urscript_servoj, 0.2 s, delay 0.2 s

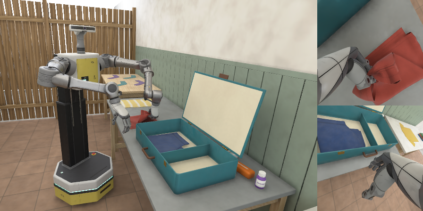R joints 71 63 -78 97 69 -63 55, 710 -304 182, -26 0 -97, 97 0 -26, 79, tips 11 3 134, 25 99 135, 7 98 135, -11 100 132. L joints 84 34 -106 78 104 -73 18, 609 194 72, -65 48 -59, -48 35 81, 4, tips 15 -26 133, 23 -45 132, 6 -47 133, -11 -51 131. Torso joints 756. Base. Camera 1449 -1189 685, -46 84 -30, 87 49 5
servoj([1.2329, 1.0942, -1.3547, 1.6931, 1.2003, -1.1027, 0.9675]) # right
rq_move(60) # right
set_thumb([0.011, 0.003, 0.134]) # right
set_index([0.025, 0.099, 0.135]) # right
set_middle([0.007, 0.098, 0.135]) # right
set_ring([-0.011, 0.100, 0.132]) # right
servoj([1.4727, 0.6015, -1.8435, 1.3536, 1.8155, -1.2686, 0.3170]) # left
rq_move(245) # left
set_thumb([0.015, -0.026, 0.133]) # left
set_index([0.023, -0.045, 0.132]) # left
set_middle([0.006, -0.047, 0.133]) # left
set_ring([-0.011, -0.051, 0.131]) # left
set_torso([0.756])
set_base([0.000, 0.000, 0.0000])

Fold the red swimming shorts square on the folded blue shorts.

rq_move(61) # right
set_index([0.025, 0.098, 0.135]) # right
set_middle([0.007, 0.099, 0.135]) # right
servoj([1.4285, 0.5036, -1.8307, 1.1855, 1.8270, -1.3188, 0.2470]) # left
rq_move(255) # left
set_thumb([0.018, -0.062, 0.119]) # left
set_index([0.018, -0.028, 0.122]) # left
set_middle([0.006, -0.038, 0.128]) # left
set_base([0.000, 0.000, 0.0004])
